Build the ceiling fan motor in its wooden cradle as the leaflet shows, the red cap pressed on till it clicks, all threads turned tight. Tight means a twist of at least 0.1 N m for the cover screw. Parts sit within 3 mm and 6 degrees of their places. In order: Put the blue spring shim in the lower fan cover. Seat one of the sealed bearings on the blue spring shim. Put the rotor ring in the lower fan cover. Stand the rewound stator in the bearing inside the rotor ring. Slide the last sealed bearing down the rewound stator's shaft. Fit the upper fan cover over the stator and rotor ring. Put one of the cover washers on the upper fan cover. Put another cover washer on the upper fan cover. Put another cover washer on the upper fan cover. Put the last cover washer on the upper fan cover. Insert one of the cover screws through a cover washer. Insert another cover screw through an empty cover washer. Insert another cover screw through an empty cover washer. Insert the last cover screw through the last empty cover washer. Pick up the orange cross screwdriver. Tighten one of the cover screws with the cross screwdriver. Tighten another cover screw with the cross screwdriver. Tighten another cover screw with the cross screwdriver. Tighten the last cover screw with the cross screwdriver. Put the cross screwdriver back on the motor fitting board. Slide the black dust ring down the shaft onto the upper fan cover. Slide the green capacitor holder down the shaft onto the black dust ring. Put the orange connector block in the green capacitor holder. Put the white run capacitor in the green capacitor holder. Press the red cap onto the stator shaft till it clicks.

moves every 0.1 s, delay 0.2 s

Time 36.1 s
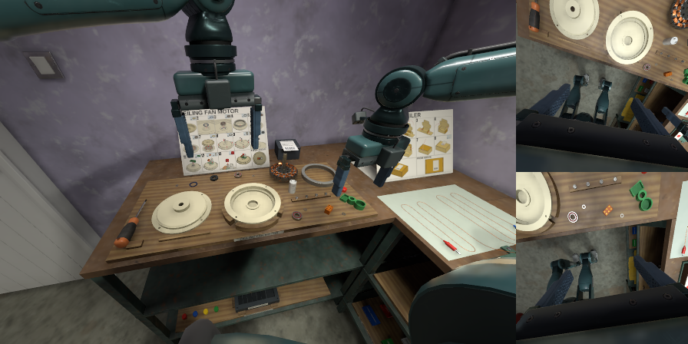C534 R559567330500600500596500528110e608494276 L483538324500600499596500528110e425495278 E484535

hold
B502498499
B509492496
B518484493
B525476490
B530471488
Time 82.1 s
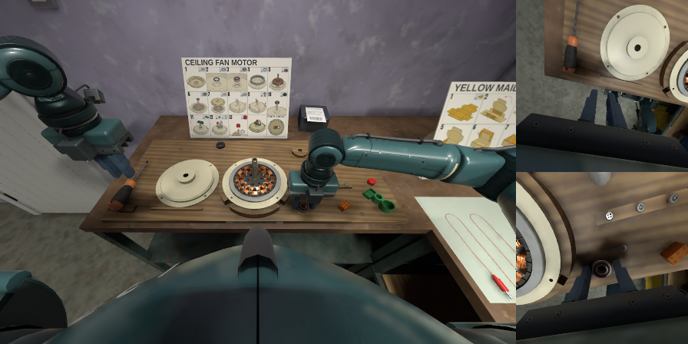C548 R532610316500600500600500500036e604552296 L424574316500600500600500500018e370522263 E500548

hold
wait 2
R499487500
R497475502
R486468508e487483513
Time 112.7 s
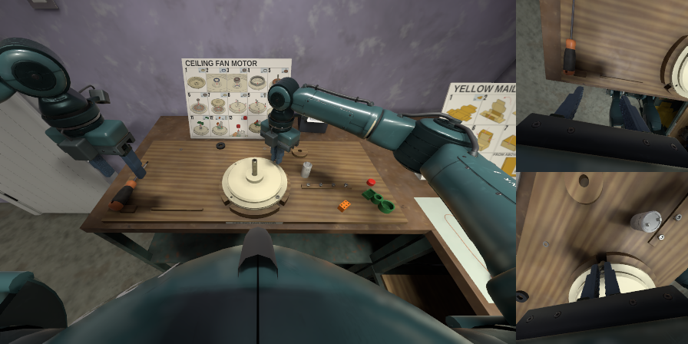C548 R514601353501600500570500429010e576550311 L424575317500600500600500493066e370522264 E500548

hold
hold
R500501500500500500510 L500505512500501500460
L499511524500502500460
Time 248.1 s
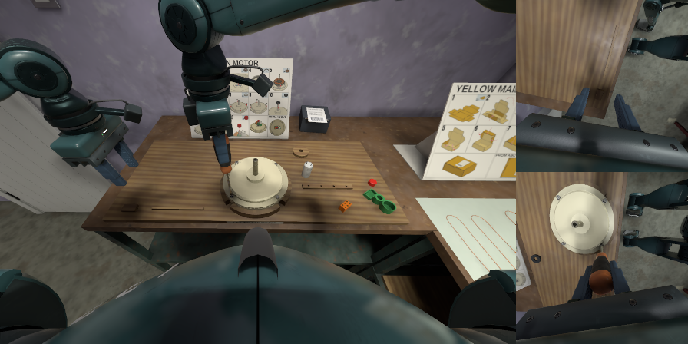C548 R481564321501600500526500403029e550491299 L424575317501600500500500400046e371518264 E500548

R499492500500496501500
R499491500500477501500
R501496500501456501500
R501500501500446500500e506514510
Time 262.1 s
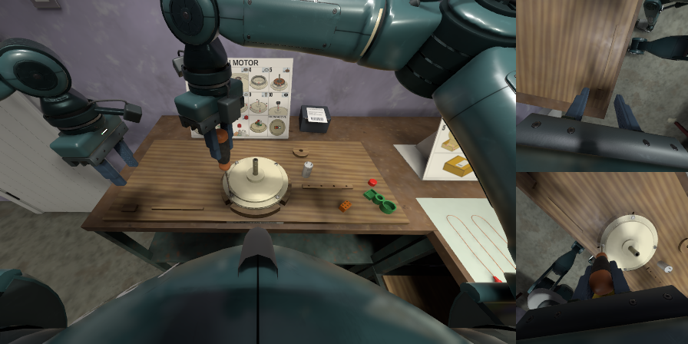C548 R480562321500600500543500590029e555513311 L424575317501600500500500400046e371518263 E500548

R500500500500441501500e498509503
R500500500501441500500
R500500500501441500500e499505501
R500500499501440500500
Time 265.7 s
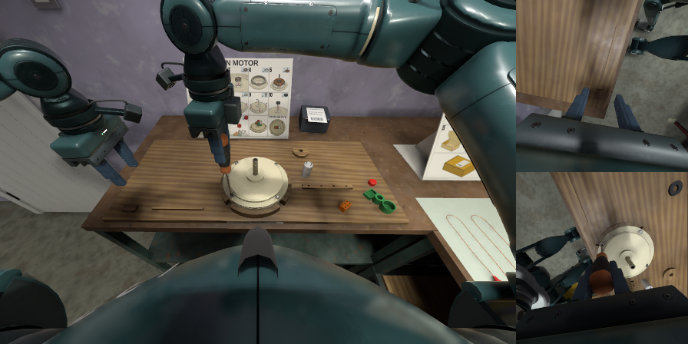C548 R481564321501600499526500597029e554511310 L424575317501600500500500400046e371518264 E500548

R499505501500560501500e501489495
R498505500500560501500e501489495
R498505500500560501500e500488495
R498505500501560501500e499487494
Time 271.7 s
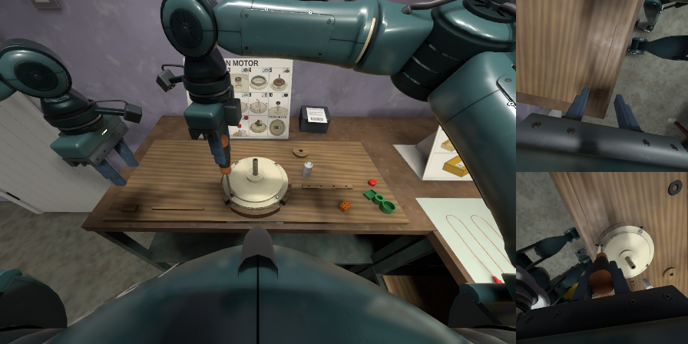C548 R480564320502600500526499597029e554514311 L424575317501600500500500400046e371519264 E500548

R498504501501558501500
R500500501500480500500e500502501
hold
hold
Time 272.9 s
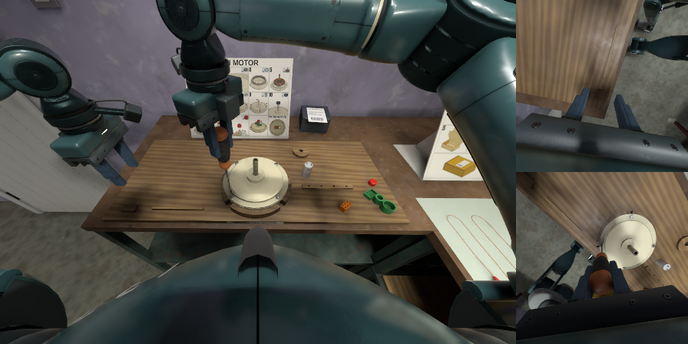C548 R481560321501600500548499588029e554510310 L424575317501600500500500400046e371518264 E500548

R501496527500444500500e495508502
R501498531500445500500e492511503
R500499534501446501500e490510503
R500501535501446501500e491508501
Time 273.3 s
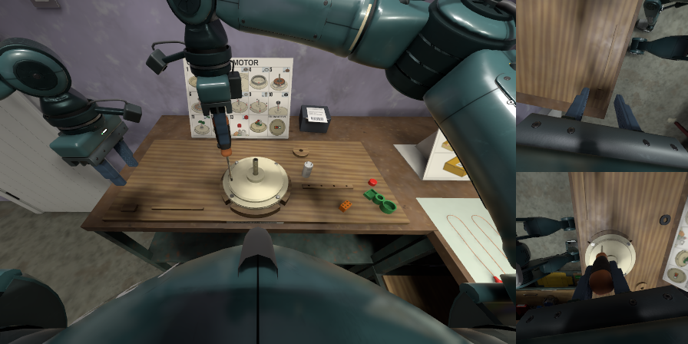C548 R481558330501600500470500596029e552513311 L424575317501600500500500400046e371518263 E500548

R501502533501445500500e486506501
R500503530500445500500e486506499
R500504527500444501500e486507500
R500505520501444501500e490505500
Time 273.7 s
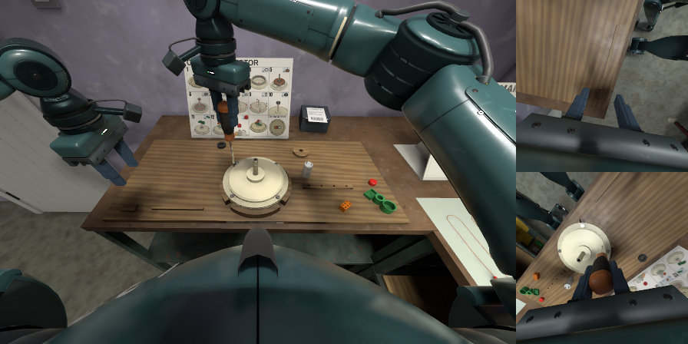C548 R481558345501600501410500544029e548517312 L424575317501600500500500400046e371518263 E500548

R500505513501444500500e491504500
R499503506501443500500e495503500
R499500501500450500500e499501499
R500499500500471500500
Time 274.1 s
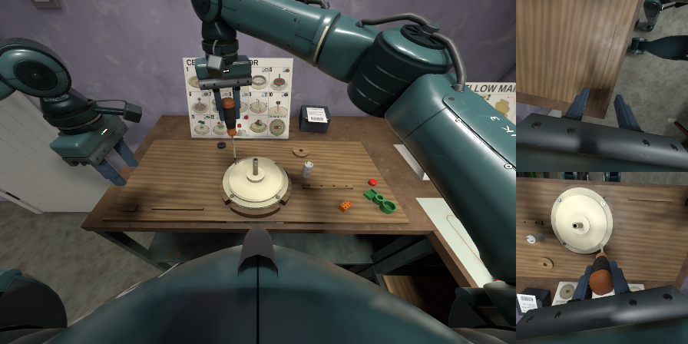C548 R481560353500600500407501464029e542520311 L424575317501600500500500400046e371518263 E500548

hold
L500500500
hold
hold
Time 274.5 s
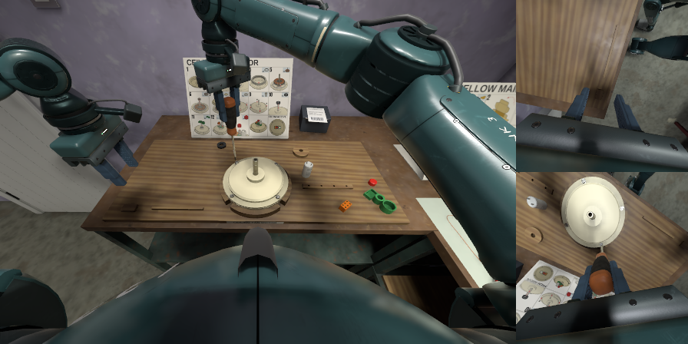C548 R481560353500600500426501433029e542520311 L424575317501600500500500400046e371518263 E500548

R501502501
R503505502
R503509501
R501511500500504500500
R500508500500524500500
R500506501499546500500
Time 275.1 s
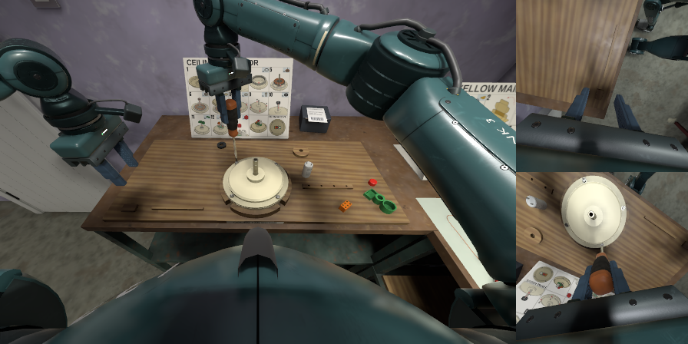C548 R481562353500600500426500433029e543521312 L424575317501600500500500400046e371518263 E500548

R500506501499557500500e502501500
R499506501499559500500e500499500
R499506500499560500500e501500500
R499506500499559500500e501501501
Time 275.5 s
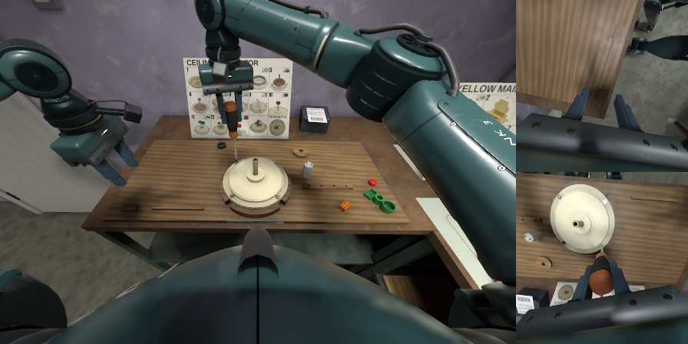C548 R482563353500600500402500483029e543522312 L424575317501600500500500400046e371518264 E500548

R499506501499559500500e502502500
R499506501499560501500e502502501
R498506500499560501500e502501501
R498506501500560500500e502501500
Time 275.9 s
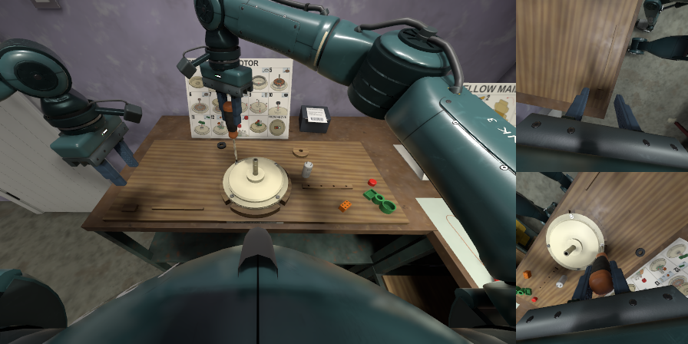C548 R482563353501600500423500564029e543521312 L424575317501600500500500400046e371519264 E500548

R498506501500560501500e503501501
R498506501500559501500e503501501
R498506501500559501500e502501501
R498506501500560501500e504500500
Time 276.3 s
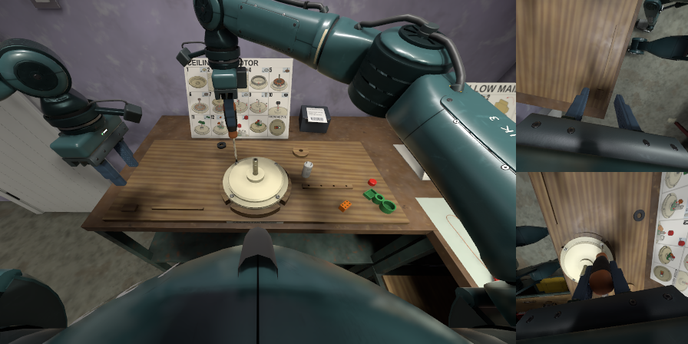C548 R482563353501600500501500600029e543520312 L424575317501600500500500400046e371518264 E500548

R499506502500560501500e504499500
R499506502500559501500e504499500
R499506502500560501500e503501501
R498506502500560501500e503500500
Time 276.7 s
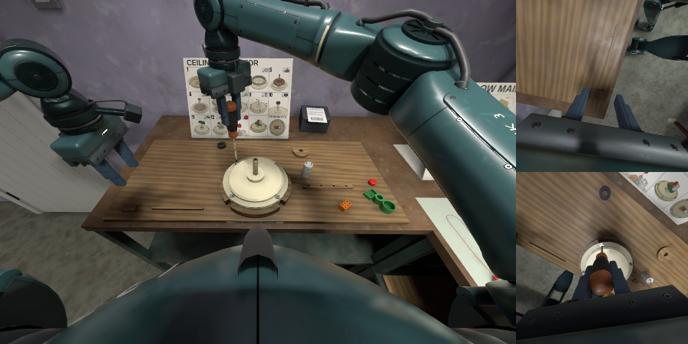C548 R482563353501600500577499564029e543518312 L424575317501600500500500400046e371519264 E500548

R498506502500560500500e502499499
R498506502500560500500e502498499
R499506501501560500500e503498500
R499506501501559500500e504499500
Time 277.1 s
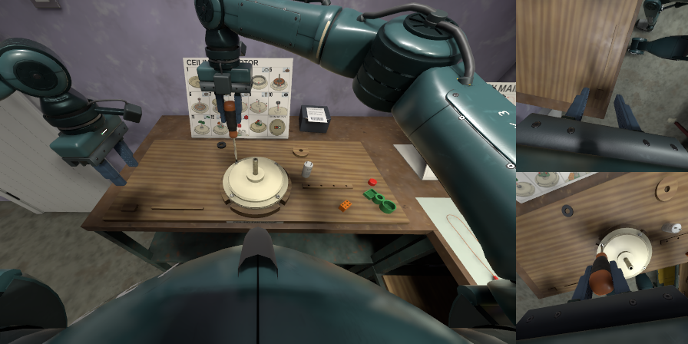C548 R482563353500600500598500481029e543517311 L424574317501600500500500400046e371518264 E500548

R499506502500559500500e503499499
R499506502500560500500e501498499
R499506501500560500500e502498499
R499506501500555500500e502498499
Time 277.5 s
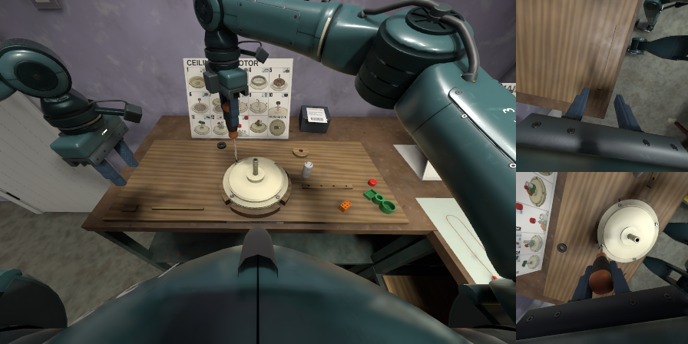C548 R481563353500600500549500413029e543516311 L424575317501600500500500400046e371518264 E500548

R500505501500535500500
R499505501500513500500
hold
hold
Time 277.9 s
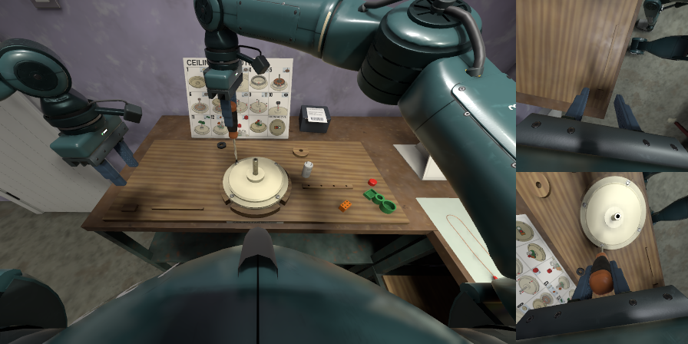C548 R482563353500600500478500402029e543514310 L424575317501600500500500400046e371518264 E500548

R500499501
R500493501500497501500
R500492501501476501500
R500495500501454501500
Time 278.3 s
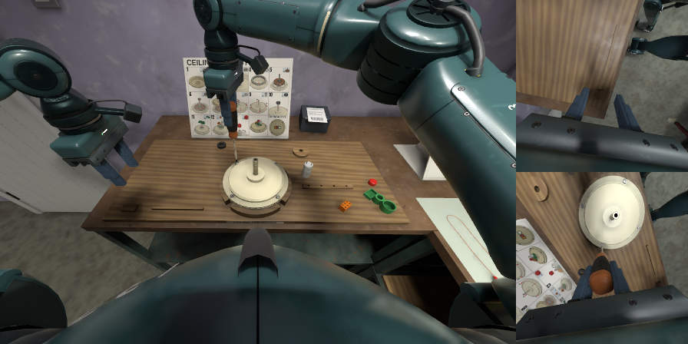C548 R481563353501600500477500403029e542514310 L424575317501600500500500400046e371518263 E500548

R500499499500444500500e500501500
R500500500500442500500
R500500500501442500500
R500500500501442500500
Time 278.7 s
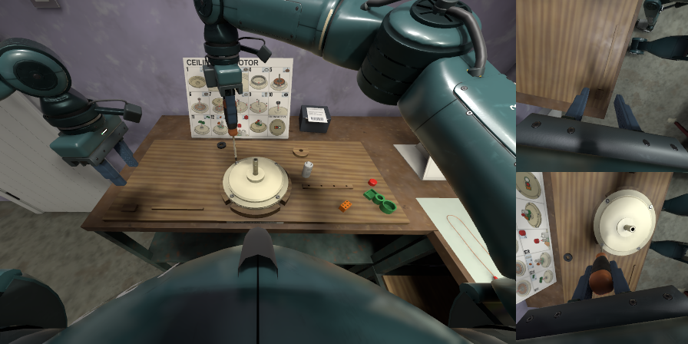C548 R481561353500600500542500409029e543514310 L424575317501600500500500400046e371518263 E500548

R500500500501441500500e501503501
R500500500500441500500
R500500500500441500500
R500500500500441500500e499502500
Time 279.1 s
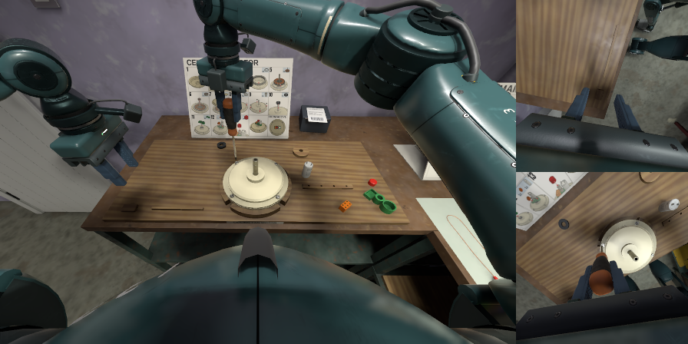C548 R481561353500600501596500473029e543516311 L424575317501600500500500400046e371518263 E500548

R500500500501441500500
R500500500501441501500
R500500500500441501500
R501500500500442500500e499501500
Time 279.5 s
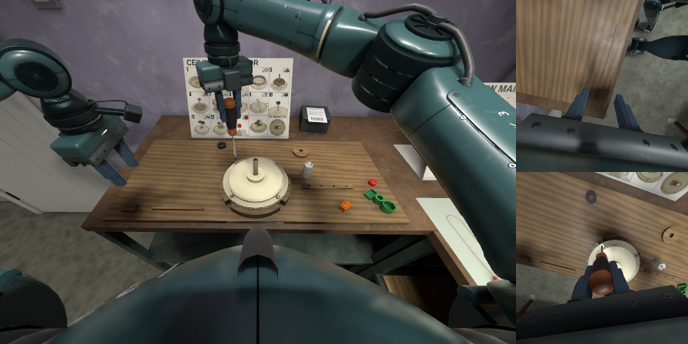C548 R481561353500600501582500557029e543518311 L424575317501600500500500400046e371518263 E500548

R500500500501441500500
R500500500501441500500
R500500500501441500500e500501500
R500500500501441500500
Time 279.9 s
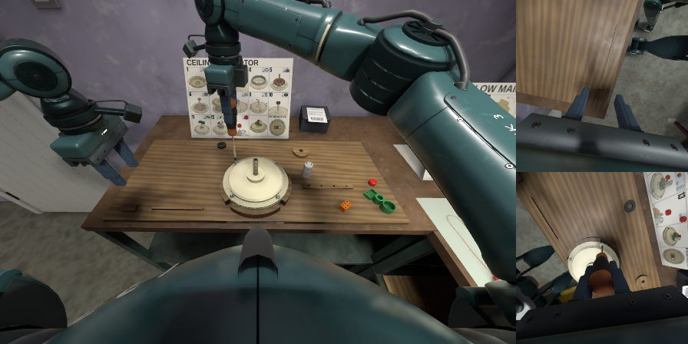C548 R481561353500600500509500600029e543519311 L424575317501600500500500400046e371518263 E500548

R500499500501441500500
R500500499500442500500
R500500500500441500500e500500499
R500500500500441501500
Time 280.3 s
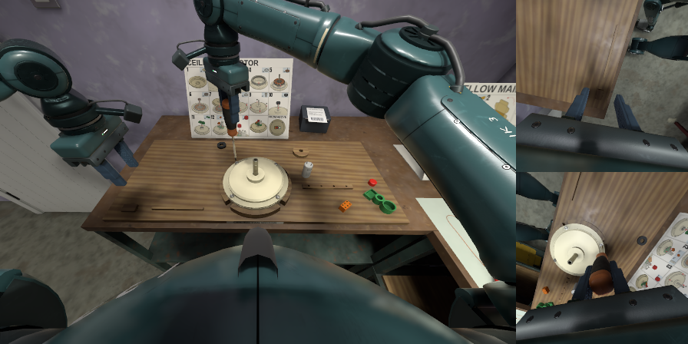C548 R481561353500600500429500571029e543520312 L424575317501600500500500400046e371518263 E500548

R500499500501441501500
R500500500501441501500
R500500500501441500500e500499500
R500500500500445500500
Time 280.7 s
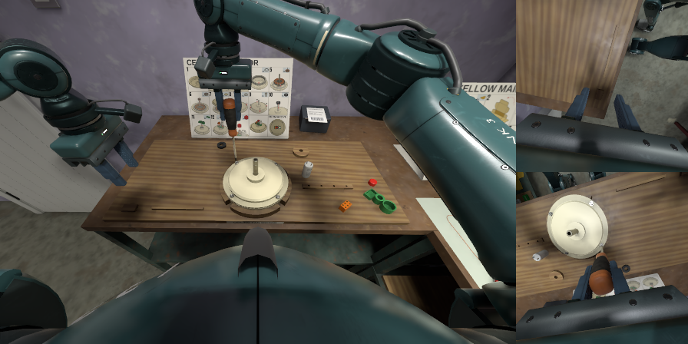C548 R481561353500600500400500491029e543521312 L424575317501600500500500400046e371518263 E500548

R500499500500466500500
R500500500500487500500
R500500500
hold
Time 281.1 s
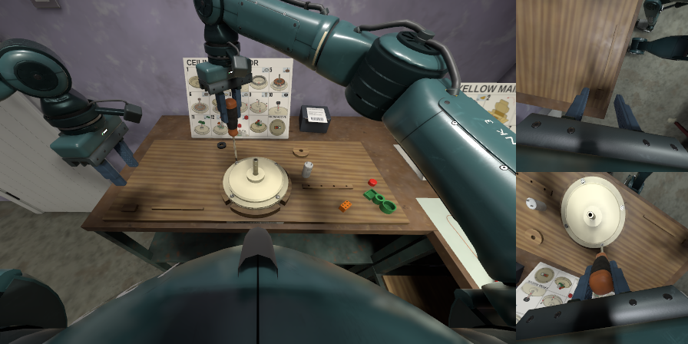C548 R481561353500600500425500434029e542521312 L424575317501600500500500400046e371518263 E500548

R500501500
R500506500
R500511500500504500500
R500509501500524500500
R500506501500546500500e503501500
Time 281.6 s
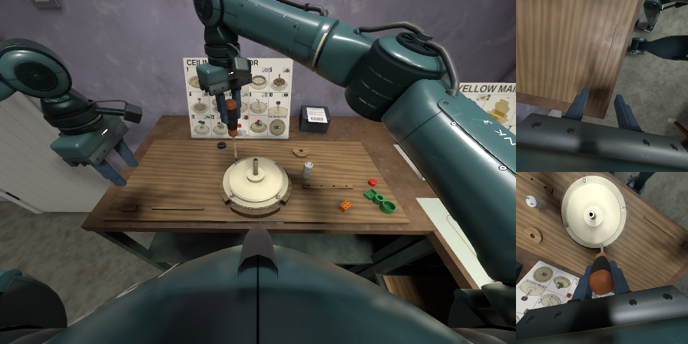C548 R481562353500600500426500433029e543522312 L424575317501600500500500400046e371518263 E500548

R500506501499557500500e502499500
R500506501499559500500e502499500
R499506501499560500500
R499506501499560500500
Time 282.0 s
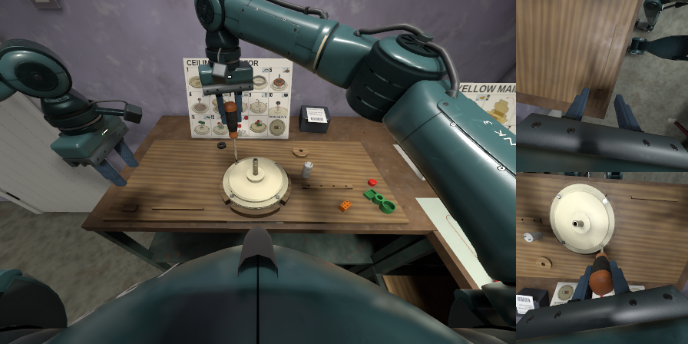C548 R482563354500600500401500483029e543522312 L424575317501600500500500400046e371519264 E500548

R499506500499560500500
R499506500499559500500e502500500
R499506501499559500500e501499500
R498506501499559500500e501501500
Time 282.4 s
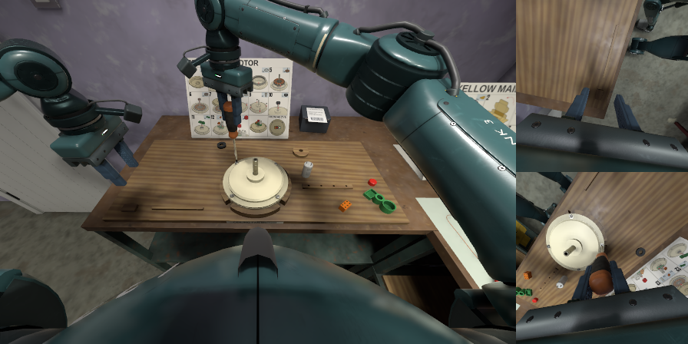C548 R482563354501600500424500565029e543522312 L424575317501600500500500400046e371519264 E500548

R498506501500560500500e503501500
R498506501500560501500e504501501
R499506501500560501500e505501501
R498506501500559501500e503500501
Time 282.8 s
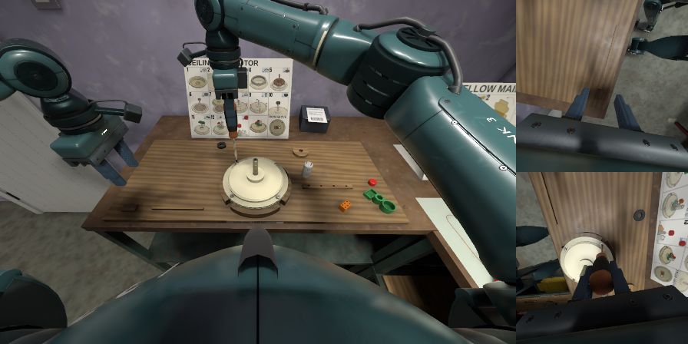C548 R482563354501600500501500600029e542520312 L424575317501600500500500400046e371518264 E500548

R498506502500560501500e504499500
R498506502500560501500
R498506502501560501500
R499506502501559500500
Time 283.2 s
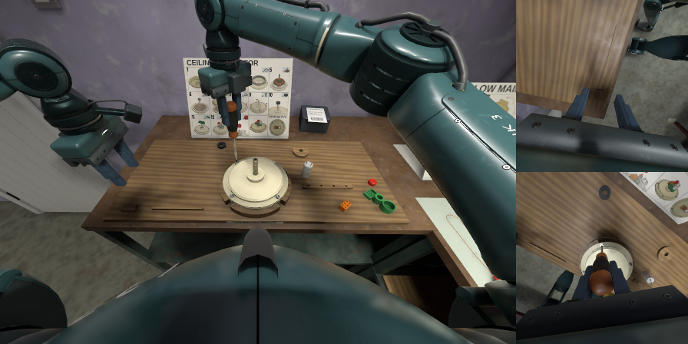C548 R482563353500600499578500563029e543519312 L424575317501600500500500400046e371518264 E500548

R499506502501559501500e503497501
R499506502501559500500e502497500
R499506502501559500500e502498500
R499506502500560500500e502498500
